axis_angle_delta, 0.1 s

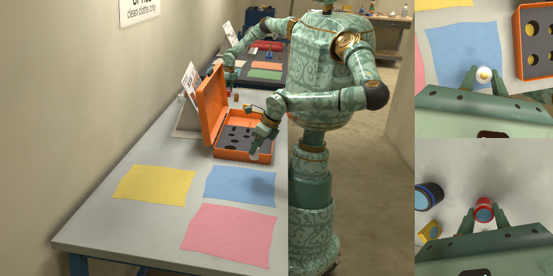R 238 -677 37, 0 0 -100, -89 -46 0, 39. L 422 332 126, 24 -24 -94, -69 -73 1, 33. Base. Camera 901 1540 726, -22 -89 -40, -97 22 5

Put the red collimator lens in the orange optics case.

right position: -0.1 0.1 0.7; rotation: 0.19 -0.96 0.21 0.2; gripper: 2.9
left position: 0.0 0.0 0.0; gripper: 0.0
base: 0.0 0.0 0.0
